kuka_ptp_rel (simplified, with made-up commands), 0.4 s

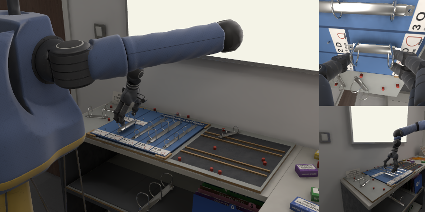R joints 96 36 -109 128 -57 -12 -1, 594 -18 875, 11 31 -95, -99 4 -11, 79, tips 0 -51 177, 15 50 178, -15 51 178. Torso joints 684. Base. Camera -736 -1113 1599, 77 52 -36, 56 -83 -1

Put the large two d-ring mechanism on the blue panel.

PTP_REL {A1 -0.61, A2 -0.23, A3 -0.09, A4 -0.94, A5 0.06, A6 0.94, A7 -0.41}
GRIP(64.3)
